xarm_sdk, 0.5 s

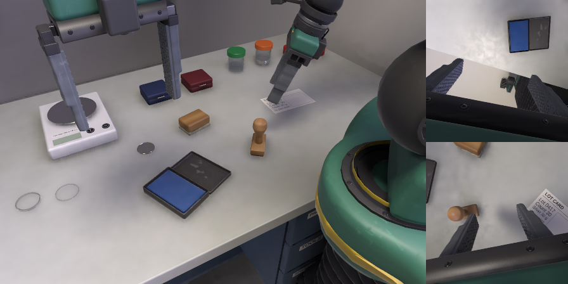R 427 55 968, 23 25 -94, 72 -70 0, 66. L 309 413 1125, 0 0 -100, 0 -100 0, 110. Camera -42 506 1345, 66 -40 -64, -54 -84 -2
right.set_servo_cartesian([427.0, 54.8, 967.8, -179.8, -19.9, 45.8])
right.set_gripper_position(509)
left.set_servo_cartesian([309.0, 412.9, 1125.3, 179.9, 0.1, 0.0])
left.set_gripper_position(850)

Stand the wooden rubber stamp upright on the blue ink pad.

right.set_servo_cartesian([414.5, 69.7, 968.6, -179.9, -20.1, 45.8])
left.set_servo_cartesian([308.9, 412.9, 1125.2, 179.9, 0.1, 0.0])
